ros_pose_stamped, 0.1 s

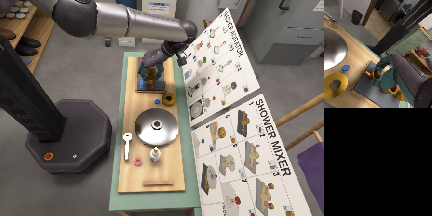R 535 -43 70, -1 0 -100, -100 -9 1, 28, tips 15 24 125, 23 67 125, 6 66 125, -10 43 56, -22 42 51. Base. Camera 506 -571 668, 10 53 -84, 100 -4 9
pose: {position: {x: 0.5346, y: -0.0431, z: 0.0700}, orientation: {x: 0.740, y: -0.673, z: 0.000, w: 0.003}}
gripper: {position: 0.0277}
thumb: {thumb_x: 0.0153, thumb_y: 0.0241, thumb_z: 0.1246}
index: {index_x: 0.0232, index_y: 0.0671, index_z: 0.1248}
middle: {middle_x: 0.0055, middle_y: 0.0664, middle_z: 0.1250}
ring: {ring_x: -0.0099, ring_y: 0.0431, ring_z: 0.0561}
little: {little_x: -0.0219, little_y: 0.0420, little_z: 0.0505}
base: {forward: 0.0000, left: 0.0000, turn_left: 0.000}

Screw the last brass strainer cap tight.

pose: {position: {x: 0.5355, y: -0.0439, z: 0.0744}, orientation: {x: 0.766, y: -0.643, z: 0.000, w: -0.002}}
gripper: {position: 0.0396}
thumb: {thumb_x: 0.0153, thumb_y: 0.0171, thumb_z: 0.1236}
index: {index_x: 0.0232, index_y: 0.0751, index_z: 0.1248}
middle: {middle_x: 0.0055, middle_y: 0.0744, middle_z: 0.1250}
ring: {ring_x: -0.0099, ring_y: 0.0411, ring_z: 0.0591}
little: {little_x: -0.0219, little_y: 0.0400, little_z: 0.0545}
base: {forward: 0.0000, left: -0.0001, turn_left: 0.000}
